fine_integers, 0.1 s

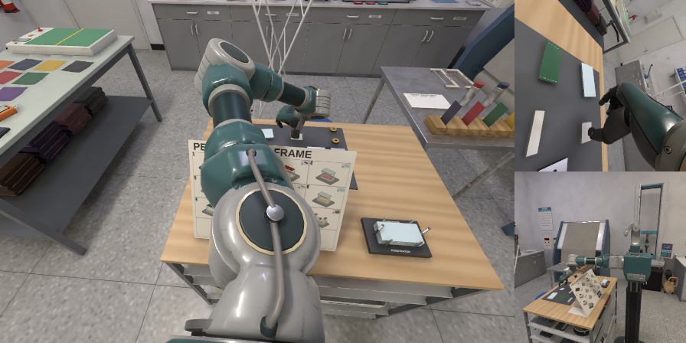R -18 -761 91, -16 -35 -92, 86 -52 4, 33, tips 15 13 125, 15 80 126, 6 43 74, -10 40 66, -21 39 59. Base. Head -86 50. Camera 55 -84 638, 5 -64 -77, -100 -7 0
-1777,-76073,9146,25096,14017,-4671,3339,1504,1332,12452,1535,8017,12554,640,4325,7386,-952,4006,6572,-2144,3938,5948,0,0,0,-14981,8739

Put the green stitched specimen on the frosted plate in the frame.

149,-75733,8948,26260,12046,-3942,3376,1506,1301,12454,1537,8036,12555,641,4343,7364,-963,4007,6500,-2127,3947,5951,-10,5,0,-14956,8740
